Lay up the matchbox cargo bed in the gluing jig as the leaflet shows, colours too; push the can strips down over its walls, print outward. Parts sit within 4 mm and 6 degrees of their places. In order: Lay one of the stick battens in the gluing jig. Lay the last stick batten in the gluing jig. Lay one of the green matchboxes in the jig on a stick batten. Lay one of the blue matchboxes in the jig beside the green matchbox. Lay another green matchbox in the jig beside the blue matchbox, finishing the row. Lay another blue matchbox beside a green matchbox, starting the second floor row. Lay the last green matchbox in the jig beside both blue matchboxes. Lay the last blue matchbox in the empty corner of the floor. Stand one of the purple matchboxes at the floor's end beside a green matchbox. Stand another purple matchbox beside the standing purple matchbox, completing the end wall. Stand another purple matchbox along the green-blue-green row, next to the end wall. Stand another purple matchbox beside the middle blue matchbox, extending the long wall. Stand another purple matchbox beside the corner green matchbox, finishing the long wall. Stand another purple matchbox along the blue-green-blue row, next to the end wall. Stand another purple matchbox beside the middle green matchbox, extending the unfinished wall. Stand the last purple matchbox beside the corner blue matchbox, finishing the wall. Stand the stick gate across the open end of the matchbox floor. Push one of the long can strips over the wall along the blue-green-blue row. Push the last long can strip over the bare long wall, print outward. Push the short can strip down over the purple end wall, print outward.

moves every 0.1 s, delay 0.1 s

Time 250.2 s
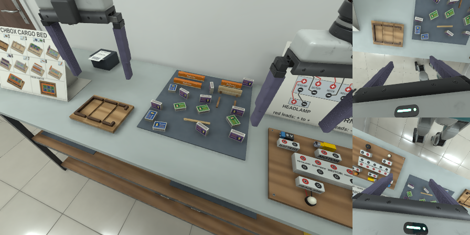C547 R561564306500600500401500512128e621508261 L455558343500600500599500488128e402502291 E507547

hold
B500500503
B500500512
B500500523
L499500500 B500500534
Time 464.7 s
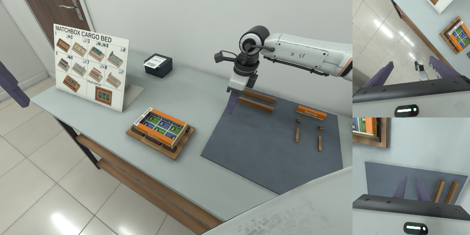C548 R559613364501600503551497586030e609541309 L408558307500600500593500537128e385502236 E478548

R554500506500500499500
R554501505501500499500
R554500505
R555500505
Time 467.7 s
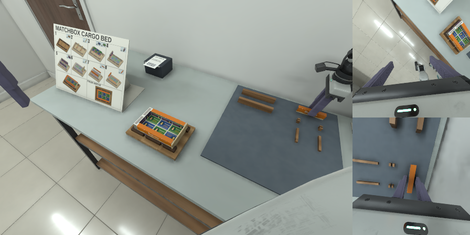C548 R649626372504600506550493586030e619543299 L408558307500600500593500537128e385502236 E478548

hold
hold
hold
hold
hold
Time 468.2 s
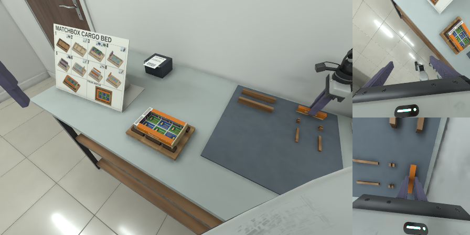C548 R648626372504600506550493586017e619543299 L408558307500600500593500537128e385502236 E478548

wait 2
R500491500
R499480500
R498469500
R494464499
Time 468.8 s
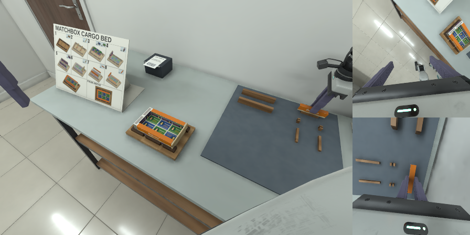C548 R648621372504600506550492586017e620541298 L408558307500600500593500537128e385502236 E478548

R478470498500505501500
R461481498500509502500
R452492497500512502500
R448499496499513502500
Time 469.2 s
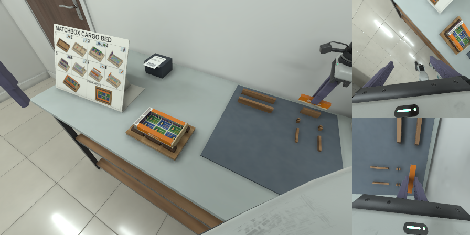C548 R639609372503600507556492582017e624537293 L408558307500600500593500537128e385502236 E478548

R446501495499514502500
R446500496500514502500
R446500496500514502500
R446500496500514503500
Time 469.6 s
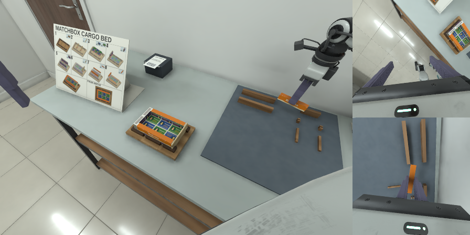C548 R616608370503600506572494569017e625537291 L408558307500600500593500537128e385502236 E478548

R447500496499514503500
R446500496499514502500
R446501496500514502500e489500515
R447501496500514502500e486500517
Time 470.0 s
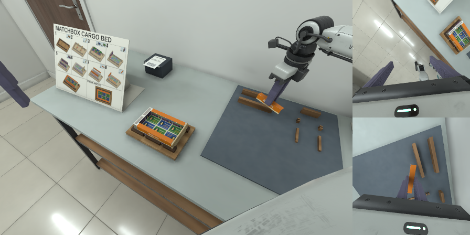C548 R595608368501600505584496554017e622538296 L408558307500600500593500537128e385502236 E478548

R447499496500514502500e484501518
R447500496499514502500e481502520
R447500497499514502500
R446500496500513501500
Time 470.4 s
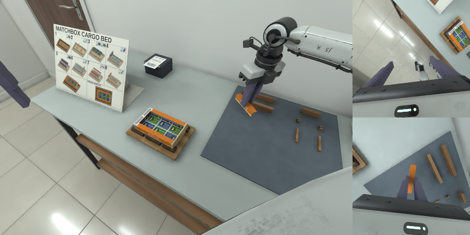C548 R571608366500600505594498535017e614539304 L408558307500600500593500537128e385503236 E478548

R446500496500513501500
R447500496500514502500
R447500496500514502500
R447500496499514502500
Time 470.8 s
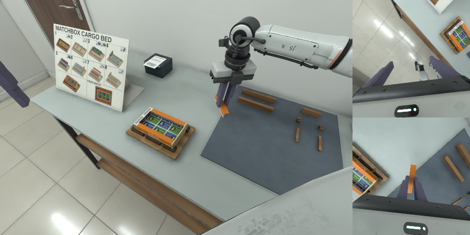C548 R544608365499600504599500512017e602540314 L408558307500600500593500537128e385502236 E478548

R447500496499514502500
R447500496500514502500
R447500497500514502500e460499514
R447500497500514501500
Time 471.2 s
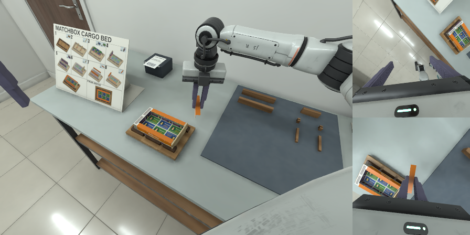C548 R520608363498600503600502491017e586542322 L408558307500600500593500537128e385502236 E478548

R446500496500513501500
R446500496500513502500
R447499497500514502500
R448500497500514501500
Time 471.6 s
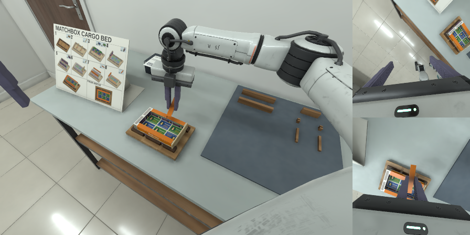C548 R496608361497600503595504470017e566542326 L408558307500600500593500537128e385502236 E478548

R450500496500513501500
R455501496500511502500
R469505498500507502500
R484510499500504501500
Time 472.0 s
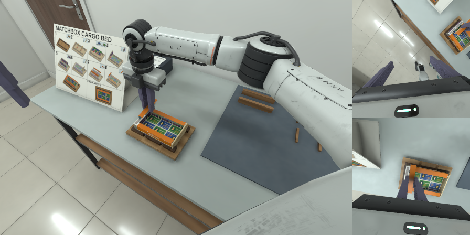C548 R474608360496600503587505452017e545542325 L408558307500600500593500537128e385502236 E478548

R494508500
hold
hold
hold
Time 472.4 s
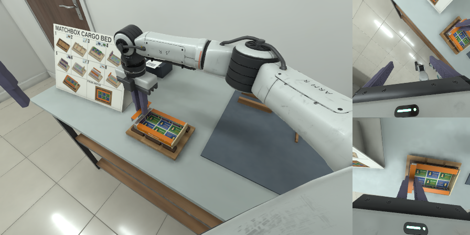C548 R470611359496600503586505449017e540543324 L408558307500600500593500537128e385502236 E478548

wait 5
R500504500
R500507500
R500508500
R500507500
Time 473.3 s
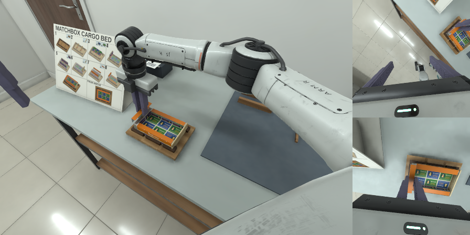C548 R470613360495600503586505449017e540544324 L408558307500600500593500537128e385502236 E478548

R501506499
R502505499
R502505499
R500505499
